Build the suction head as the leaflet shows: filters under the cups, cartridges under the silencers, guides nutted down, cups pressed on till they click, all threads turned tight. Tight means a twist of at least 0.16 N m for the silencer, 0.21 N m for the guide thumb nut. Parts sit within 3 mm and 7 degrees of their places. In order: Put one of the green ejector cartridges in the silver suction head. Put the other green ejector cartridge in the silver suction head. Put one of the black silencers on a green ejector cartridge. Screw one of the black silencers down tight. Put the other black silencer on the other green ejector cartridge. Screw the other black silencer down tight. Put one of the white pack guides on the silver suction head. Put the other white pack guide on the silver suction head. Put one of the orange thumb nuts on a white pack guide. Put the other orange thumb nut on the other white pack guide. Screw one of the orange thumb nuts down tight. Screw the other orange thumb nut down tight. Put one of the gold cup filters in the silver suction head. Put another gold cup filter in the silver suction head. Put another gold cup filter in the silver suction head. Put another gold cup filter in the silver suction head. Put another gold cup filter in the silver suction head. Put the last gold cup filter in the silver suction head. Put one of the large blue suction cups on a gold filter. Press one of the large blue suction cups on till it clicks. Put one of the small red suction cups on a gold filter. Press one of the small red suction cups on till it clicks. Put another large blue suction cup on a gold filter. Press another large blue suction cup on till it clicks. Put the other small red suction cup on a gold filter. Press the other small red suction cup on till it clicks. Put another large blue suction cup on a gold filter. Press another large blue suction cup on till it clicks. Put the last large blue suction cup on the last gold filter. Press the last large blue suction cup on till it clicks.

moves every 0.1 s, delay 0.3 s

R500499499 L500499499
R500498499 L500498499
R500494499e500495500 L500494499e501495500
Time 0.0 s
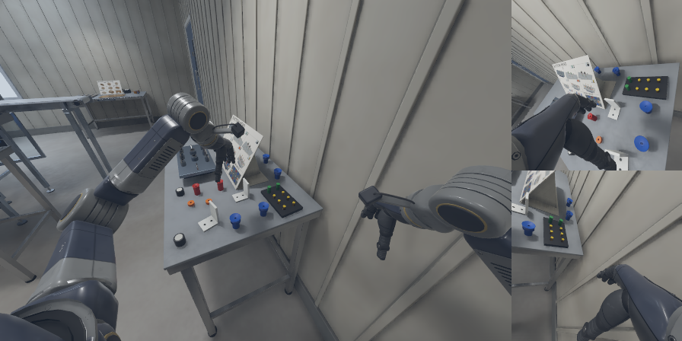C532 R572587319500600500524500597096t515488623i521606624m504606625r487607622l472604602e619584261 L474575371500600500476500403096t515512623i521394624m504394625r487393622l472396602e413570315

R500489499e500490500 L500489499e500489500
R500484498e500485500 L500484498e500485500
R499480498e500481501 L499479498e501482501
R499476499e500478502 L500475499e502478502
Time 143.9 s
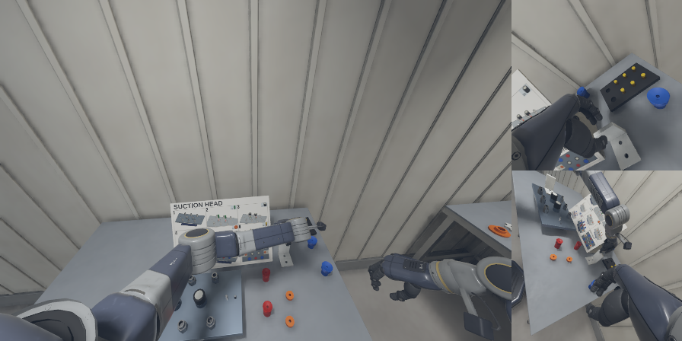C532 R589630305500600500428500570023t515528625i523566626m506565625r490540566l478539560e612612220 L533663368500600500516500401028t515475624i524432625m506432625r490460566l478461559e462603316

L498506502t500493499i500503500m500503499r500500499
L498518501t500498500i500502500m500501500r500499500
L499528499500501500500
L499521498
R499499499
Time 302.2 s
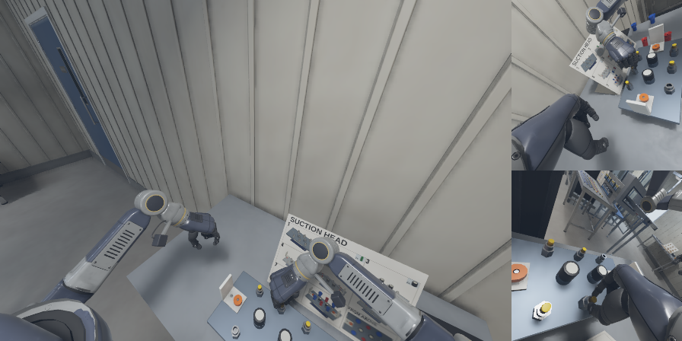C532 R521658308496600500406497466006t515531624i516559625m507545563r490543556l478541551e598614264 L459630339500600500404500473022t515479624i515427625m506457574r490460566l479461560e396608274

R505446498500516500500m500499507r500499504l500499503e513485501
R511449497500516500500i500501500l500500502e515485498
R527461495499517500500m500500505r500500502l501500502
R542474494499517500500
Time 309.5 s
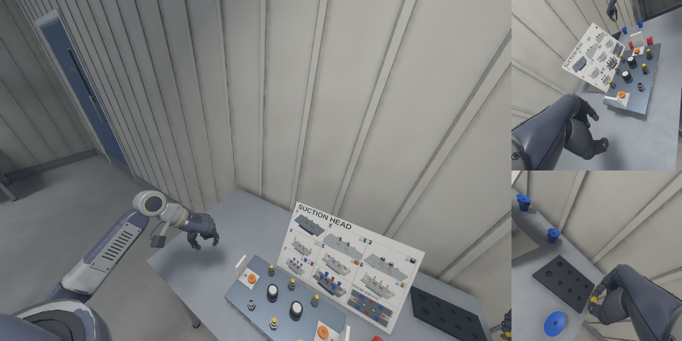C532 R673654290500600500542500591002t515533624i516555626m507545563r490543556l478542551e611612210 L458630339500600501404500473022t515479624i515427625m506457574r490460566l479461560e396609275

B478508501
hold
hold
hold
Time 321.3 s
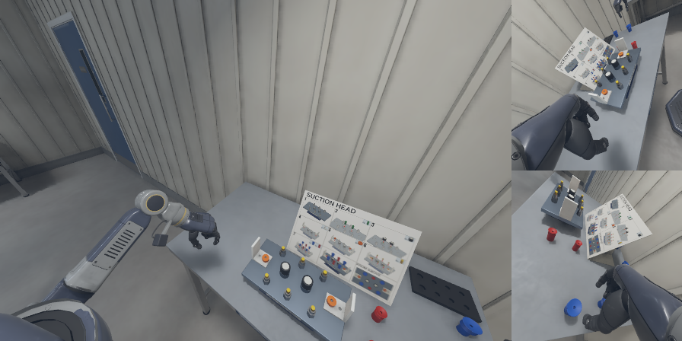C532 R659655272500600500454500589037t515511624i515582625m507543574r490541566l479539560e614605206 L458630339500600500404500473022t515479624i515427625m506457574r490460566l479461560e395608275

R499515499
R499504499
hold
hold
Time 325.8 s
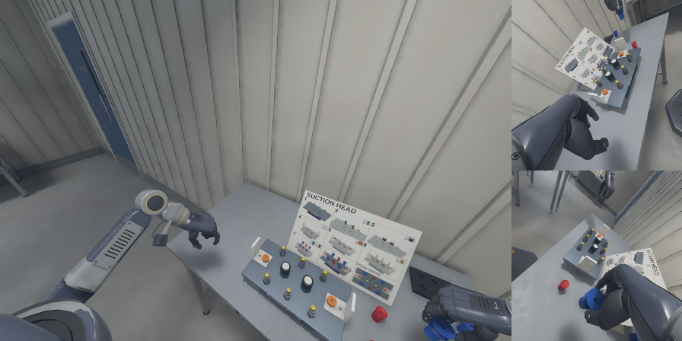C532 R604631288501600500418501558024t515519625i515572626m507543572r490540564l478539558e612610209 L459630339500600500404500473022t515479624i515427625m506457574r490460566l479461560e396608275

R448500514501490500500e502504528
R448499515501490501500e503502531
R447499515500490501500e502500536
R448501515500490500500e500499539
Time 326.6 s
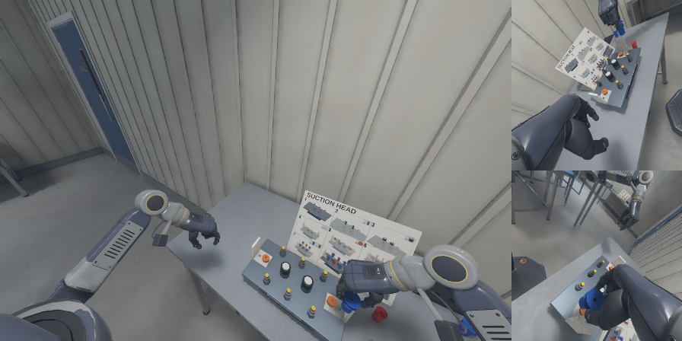C532 R558632302501600500405501530024t515519625i515572626m507543572r490540564l478539558e613611236 L459630339500600500404500473022t515479624i515427625m506457574r490460566l479461560e396608275

R494527501501496500500
R501516499
R501505498500499501500
hold
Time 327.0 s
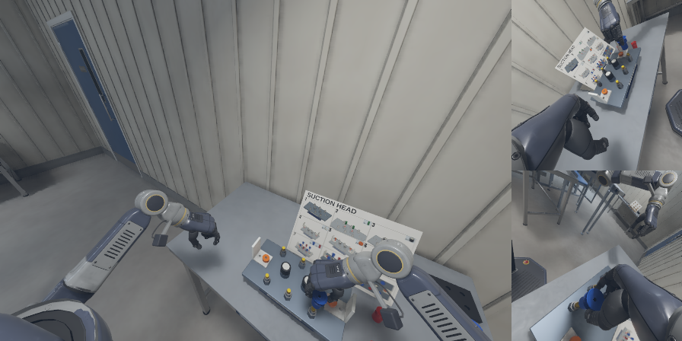C532 R545643305501600500402501518024t515519625i515572626m507543572r490540564l478539558e609615241 L459630339500600500404500473022t515479624i515427625m506457574r490460566l479461560e396608274

hold
hold
hold
R502500499
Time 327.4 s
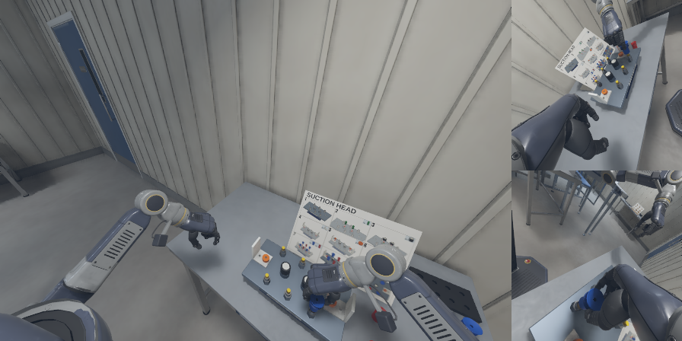C532 R545646305500600500401500516024t515519625i515572626m507543572r490540564l478539558e608616241 L459630339500600500404500473022t515479624i515427625m506457574r490460566l479461560e396608275

R502500498
hold
hold
hold
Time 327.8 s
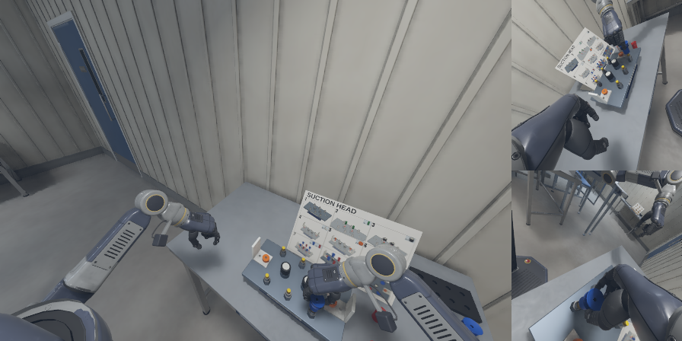C532 R546646305500600500401500517024t515519625i515572626m507543572r490540564l478539558e608616240 L459630339500600500404500473022t515479624i515427625m506457574r490460566l479461560e396608275

R500501499501500499500
R499503498502500498500
R498504498502500497500
R499504498
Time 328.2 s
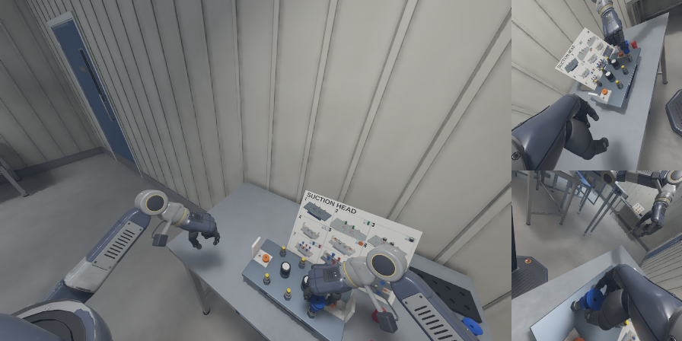C532 R546646305501600500401501516024t515519625i515572626m507543572r490540564l478539558e608616240 L459630339500600500404500473022t515479624i515427625m506457574r490460566l479461560e396608275

R500505499
R500505499
R500505499
R501505499
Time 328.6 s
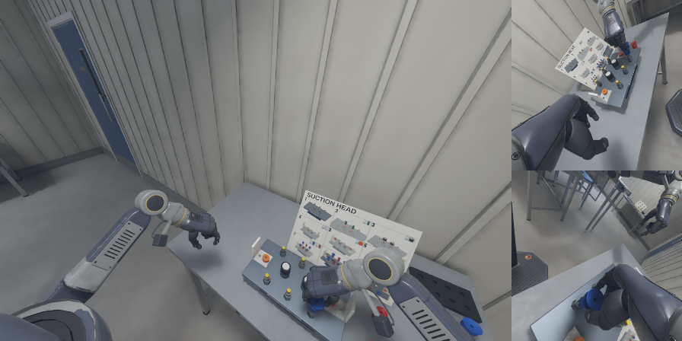C532 R545649305503600502401503516024t515519625i515572626m507543572r490540564l478539558e608617240 L459630339500600500404500473022t515479624i515427625m506457574r490460566l479461560e396608275

R501505499t501502499
R500505499
R500505499
R500505499t500501500
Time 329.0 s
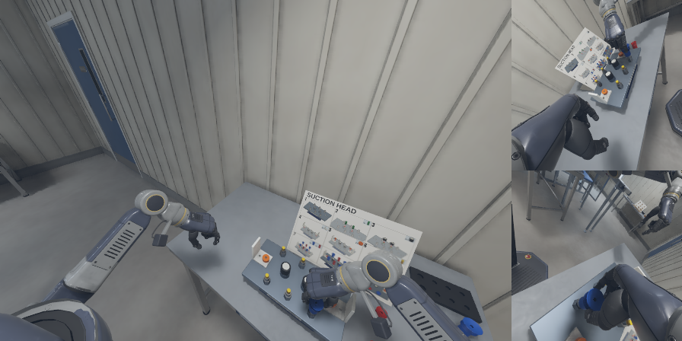C532 R545651305503600502401503516023t515520625i515572626m507543572r490540564l478539558e607618239 L459630339500600500404500473022t515479624i515427625m506457574r490460566l479461560e396608275

R500505498
R500505498
R500504499t499503500i500498499
hold
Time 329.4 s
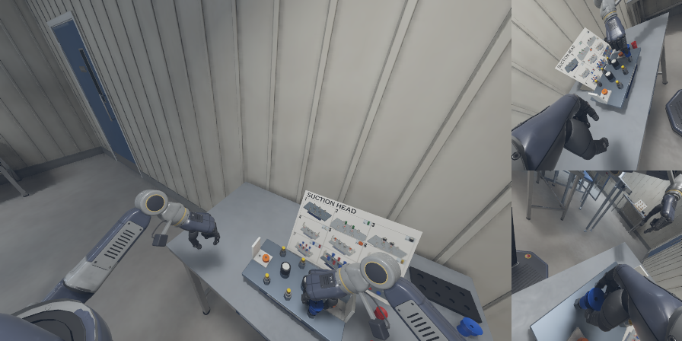C532 R545653305503600502401503517023t516520624i515571626m507543572r490540564l478539558e606619238 L459630339500600500404500473022t515479624i515427625m506457574r490460566l479461560e396608275

hold
hold
R500498499i500498500
R500497499
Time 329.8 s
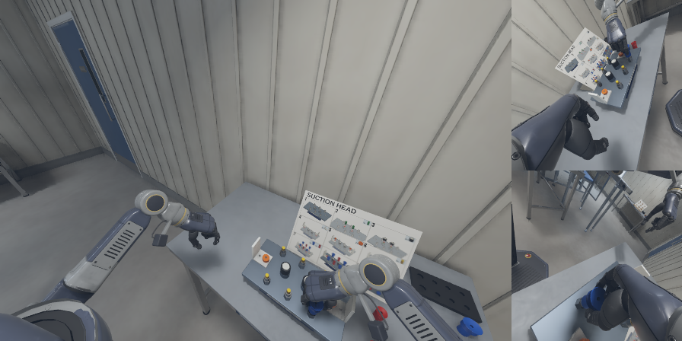C532 R545655305503600502401503516022t515521624i515571625m507543572r490540564l478539558e606619238 L459630339500600500404500473022t515479624i515427625m506457574r490460566l479461560e396608275

R500497499t501501500
R500498499501500499500
R500500499
R500502499t500502500
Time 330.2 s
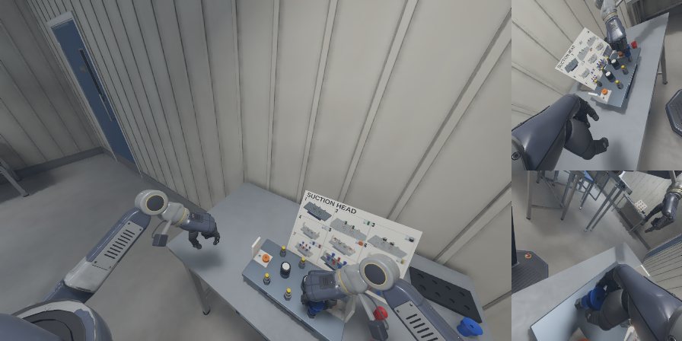C532 R545654305503600502401503517022t515521624i515571625m507543572r490540564l478539558e606619238 L459630339500600500404500473022t515479624i515427625m506457574r490460566l479461560e396608275

R501504499
R501504498
R500504498
R500504499
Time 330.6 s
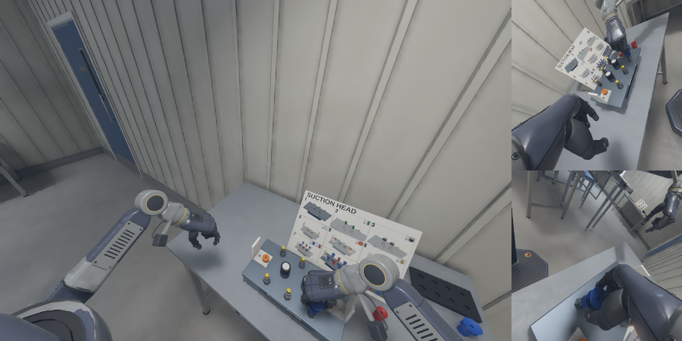C532 R545655305504600503401504517021t516521625i515570625m507543572r490540564l478539558e606619238 L459630339500600500404500473022t515479624i515427625m506457574r490460566l479461560e396608275

R500504499t499502500
R500504499i500498500
R500503499
hold
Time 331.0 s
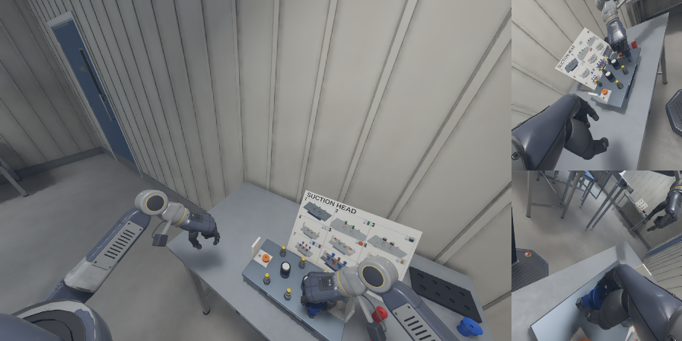C532 R545656305504600503401504517020t516522625i515570625m507543572r490540564l478539558e605620237 L459630339500600500404500473022t515479624i515427625m506457574r490460566l479461560e396608275

Rt500502500i500498500
hold
hold
Rt500501500i500499500
Rt500499500i500500499
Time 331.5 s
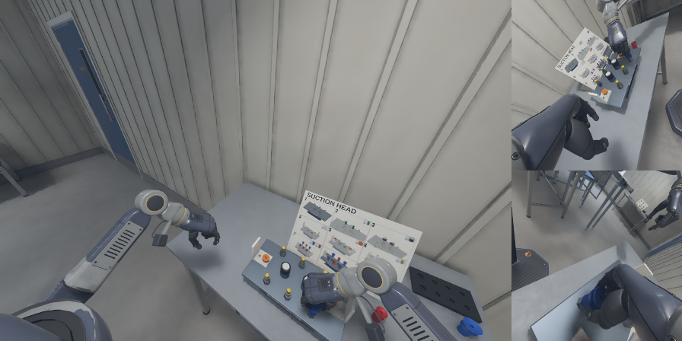C532 R545657305504600503401504517019t515523625i515569625m507543572r490540564l478539558e605620237 L459630339500600500404500473022t515479624i515427625m506457574r490460566l479461560e396608275

Rt500498500i500502500
R500497499t500497500i500503500
R500481499t500496500i500504501e507492507
R501467498t500494500i500506500e511487512
R500475498t500496500i500505500m500500501r500500501l500500501
Rm500500502
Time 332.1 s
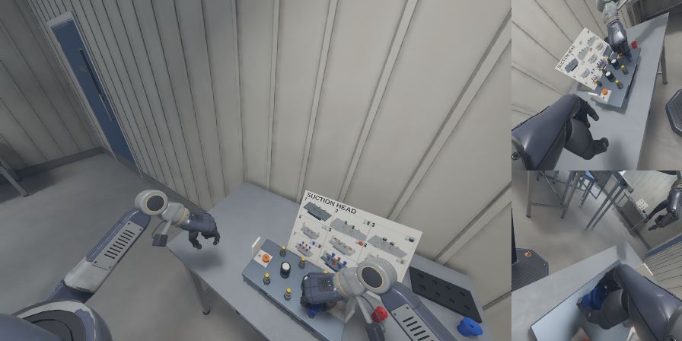C532 R545657305504600503401504517022t515521625i515571625m507543572r490540564l478539558e605620237 L459630339500600500404500473022t515479624i515427625m506457574r490460566l479461560e396608275

R500499499r500500502
Rl501500501
Rt501507500i500496500
Rt501513500i500488500
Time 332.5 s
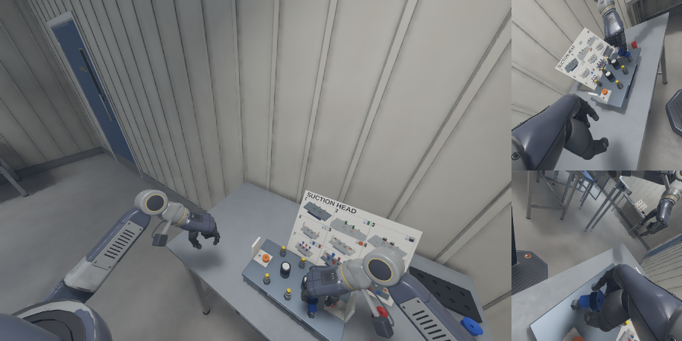C532 R545648305504600503401504517030t515516625i515577626m507543574r490540565l478539559e608616240 L459630339500600500404500473022t515479624i515427625m506457574r490460566l479461560e396608275

Rt500513500i500488500
Rt500503499i500497499r500500499l500500499
Rt500503499i500497499m500500499
Rm499500500
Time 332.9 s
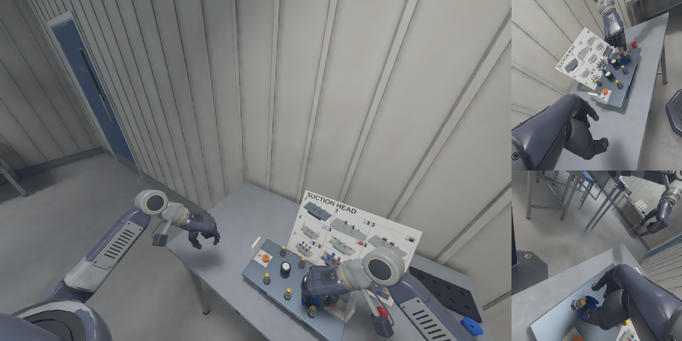C532 R545648305504600503401504517017t515524625i515569626m507543574r490540566l479539560e608616240 L459630339500600500404500473022t515479624i515427625m506457574r490460566l479461560e396608275

Ri500497500m500500499
Rm500500499r500500499
R501500499l500500499
R501504499m500500499
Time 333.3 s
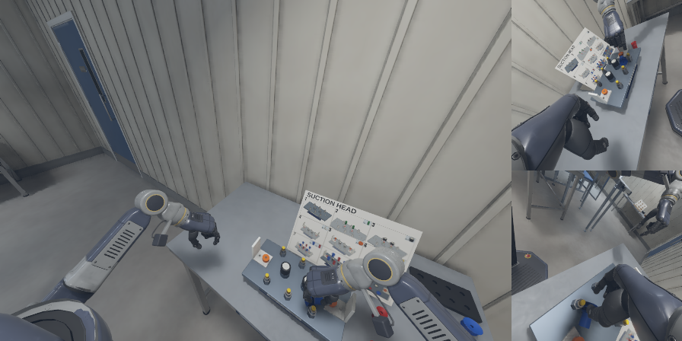C532 R545648305504600503401504517011t515528624i515565625m506543574r490540565l479539559e608616240 L459630339500600500404500473022t515479624i515427625m506457574r490460566l479461560e396608275

R500508499
R500509499r500500499
R501509499
R501510499
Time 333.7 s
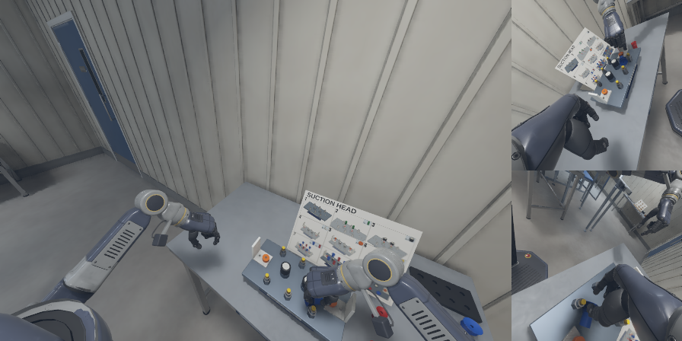C532 R545650305504600503401504517010t515529624i515564625m507543572r490540564l479539558e608617239 L459630339500600500404500473022t515479624i515427625m506457574r490460566l479461560e396608275

R501509499
R501505499
hold
hold
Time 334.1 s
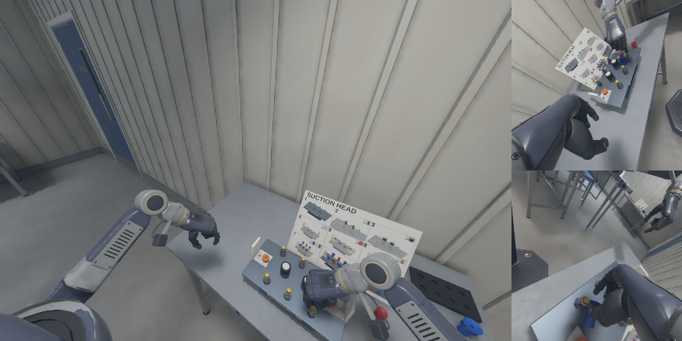C532 R546654305504600503401504517009t515529624i515564625m507543572r490540564l479539558e606619238 L459630339500600500404500473022t515479624i515427625m506457574r490460566l479461560e396608275

R500501499
R500503499
hold
hold
hold
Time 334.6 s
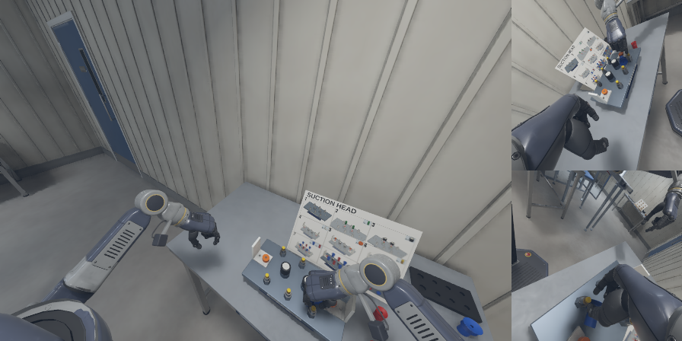C532 R546655305504600503401504517009t515529624i515564625m507543572r490540564l479539558e606619237 L459630339500600500404500473022t515479624i515427625m506457574r490460566l479461560e396608275

R500502498
R500504498
R500503499
R500501499
hold
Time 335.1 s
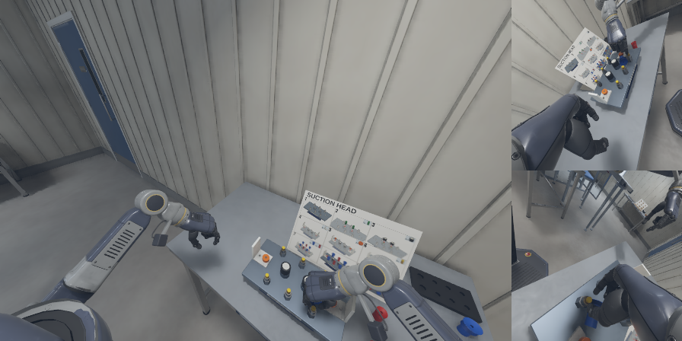C532 R546656305504600503401504517009t515529624i515564625m507543572r490540564l479539558e606619237 L459630339500600500404500473022t515479624i515427625m506457574r490460566l479461560e396608275

hold
R504490501500504500500t500499500i500501500
R509479504500508501500t500495500i500505500m500500501r500500501l500500501
R513469506501512502500t500490500i500510500m500500502r500500502
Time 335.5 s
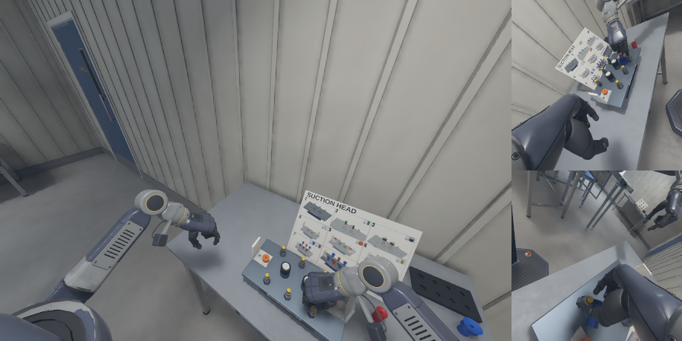C532 R546656305504600503401504517009t515529624i515564625m507543572r490540564l479539558e606619237 L459630339500600500404500473022t515479624i515427625m506457574r490460566l479461560e396608275

R516462507501516503500t500490500i500510500l500500502e509491498
R517459508500517503500e511488501
R517459508500517503500e510487504
R517459509500517503500e510487505
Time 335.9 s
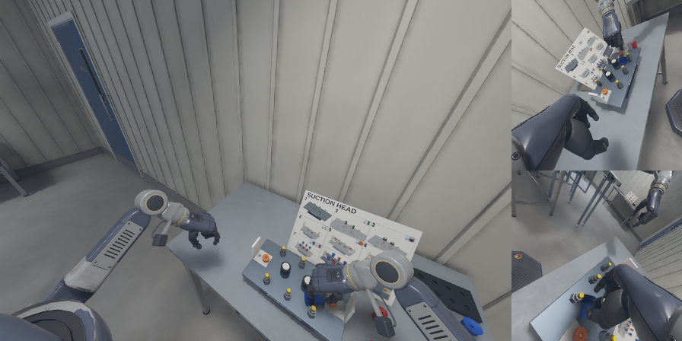C532 R551644308502600503406501534022t515521624i515573625m507543574r490540565l478539559e608617236 L459630339500600500404500473022t515479624i515427625m506457574r490460566l479461560e396608275

R515459509499518503500e511485508
R505460509499517503500e510483515
R492462510499517503500e508483522
R477470510499517503500e504485527
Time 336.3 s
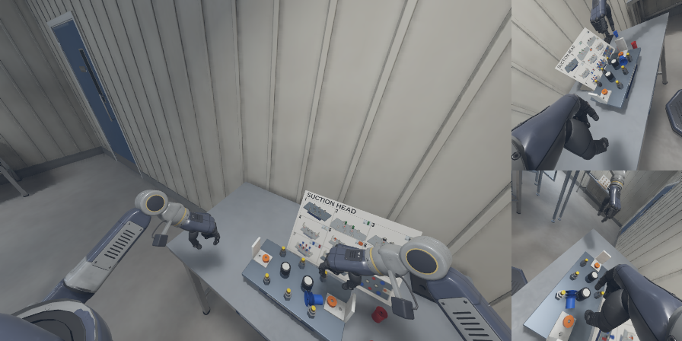C532 R558626313498600502419497558026t515518624i515575625m507543574r490540566l478539560e613611238 L459630339500600500404500473022t515479624i515427625m506457574r490460566l479461560e396609275

R465482507499517503500
R463499505499518503500
R468515502499518503500
R486529498499517503500
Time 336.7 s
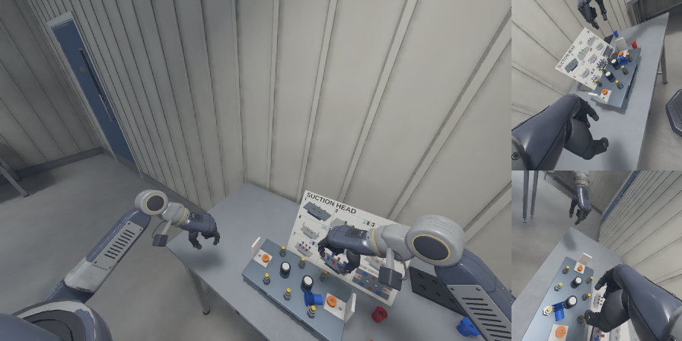C532 R549613317494600501436495577026t515518624i515575625m507543574r490540566l478539560e614605250 L459630339500600500404500473022t515479624i515427625m506457574r490460566l479461560e396608275

R504538495499517503500e489528471
R514542493498517503500e487529461
R517542493498517503500e483529459
R516542494498517503500e480527459
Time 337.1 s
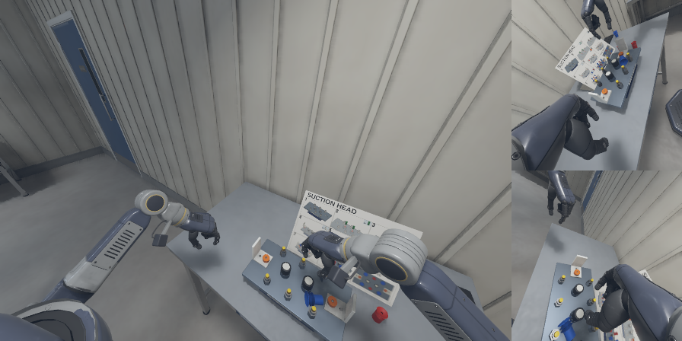C532 R542624317490600501459495591026t515518624i515575625m507543574r490540566l478539560e609613247 L459630339500600500404500473022t515479624i515427625m506457574r490460566l479461560e396608274

R515541494498517503500e478522461
R515541494497517502500e478518464
R515541494497516502500e479514469
R511534496498512502500e485508478
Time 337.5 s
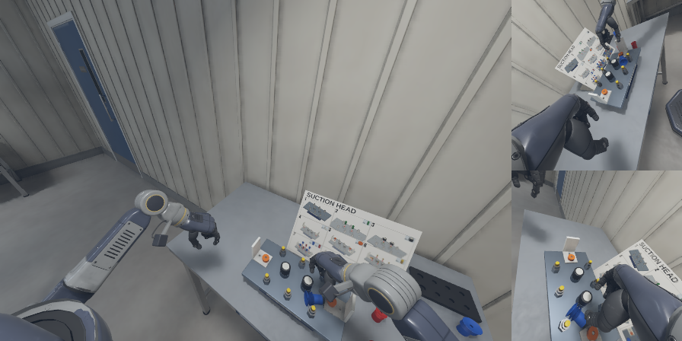C532 R549643315485599501485497599026t515518624i515575625m507543574r490540566l478539560e600625228 L459630339500600500404500473022t515479624i515427625m506457574r490460566l479461560e396608275

R506525497499508501500
R503513498
R501504498
hold
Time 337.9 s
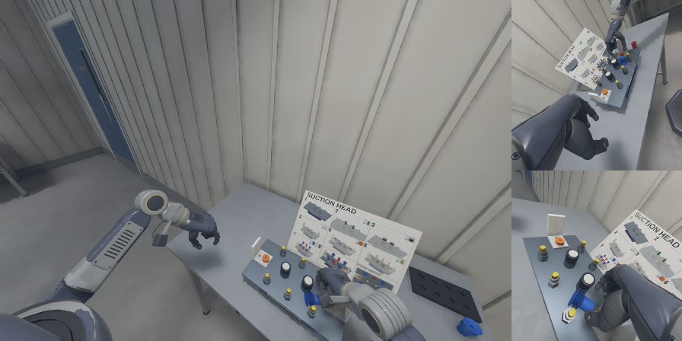C532 R553659314483598501504500600026t515518624i515575625m507543574r490540566l478539560e594629218 L459630339500600500404500473022t515479624i515427625m506457574r490460566l479461560e396608275

R500499499
hold
R500500499
R500502499
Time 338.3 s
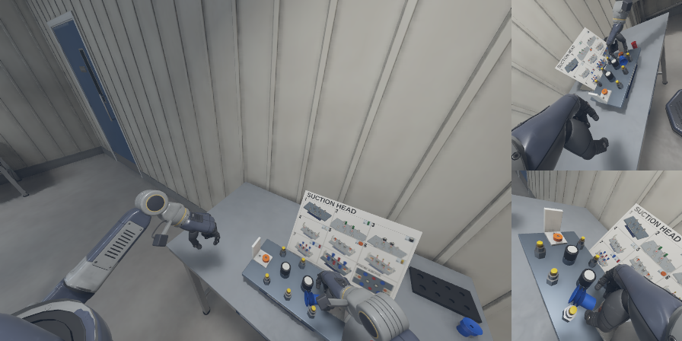C532 R553660314483599501504500600026t515518624i515575625m507543574r490540566l478539560e593629217 L459630339500600500404500473022t515479624i515427625m506457574r490460566l479461560e396609275

R500504499
R499505499500499500500
R499505499
R499505499
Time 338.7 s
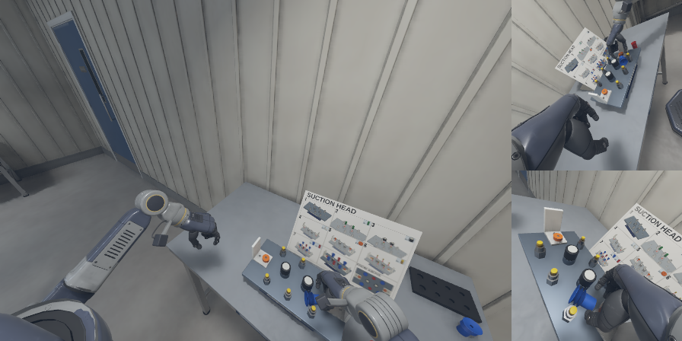C532 R553661314483599501504500600026t515518624i515575625m507543574r490540566l478539560e593629217 L459630339500600500404500473022t515479624i515427625m506457574r490460566l479461560e396609275

R500505499
R500505499500499500500
R500505500
R500505499
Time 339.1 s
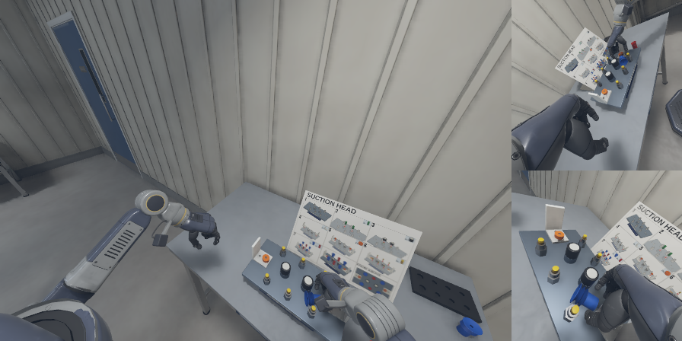C532 R553663314483599500503500600026t515518624i515575625m507543574r490540566l478539560e593629217 L459630339500600500404500473022t515479624i515427625m506457574r490460566l479461560e396609275

R500505499
R500505499
R500505499
R500504499
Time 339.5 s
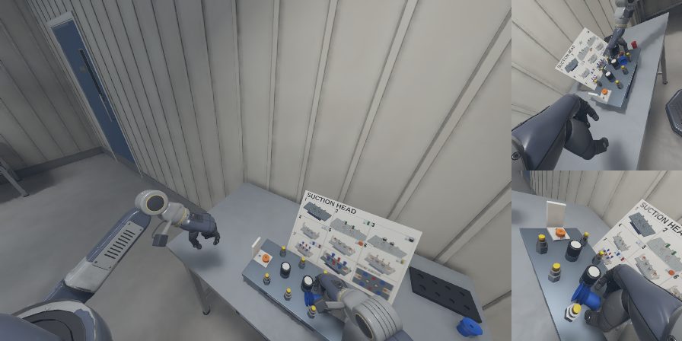C532 R553665314483599500503500600026t515518624i515575625m507543574r490540566l478539560e593629217 L459630339500600500404500473022t515479624i515427625m506457574r490460566l479461560e396609275

R500503499
hold
hold
Rt500503500i500499500
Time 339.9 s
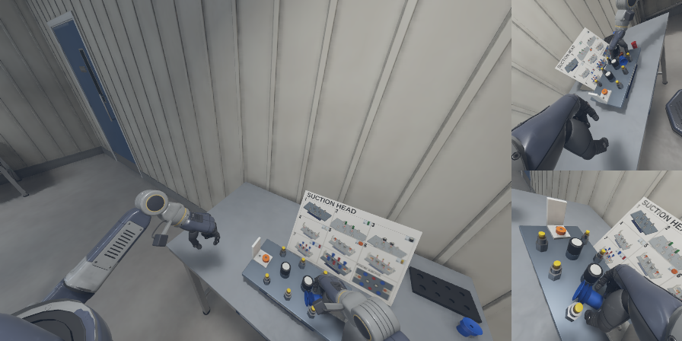C532 R553668314483599500503500600026t515518624i515575625m507543574r490540566l478539560e593629216 L459630339500600500404500473022t515479624i515427625m506457574r490460566l479461560e396609275

Rt500505500i500496500
hold
Rt500504500i500497500
Rt500503500i500497500
Rt500503500
Rt500503500i500497500
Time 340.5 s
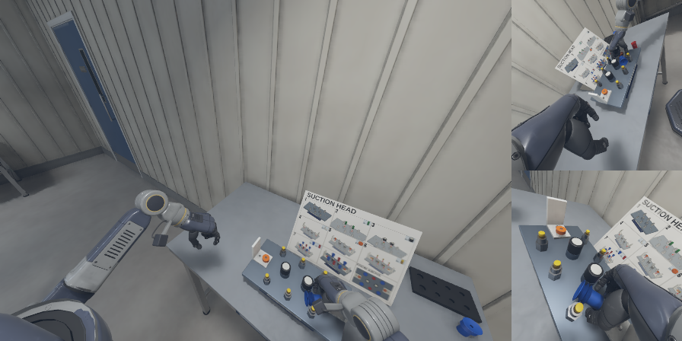C532 R553668314483599500503500600020t515523624i516572625m507543574r490540566l478539560e593629216 L459630339500600500404500473022t515479624i515427625m506457574r490460566l479461560e396609275

Rt499503500i499497500
R501497499t499503500i499497500
R501495499t500499500i500497500
R500493498t501503499i501497499l501500499
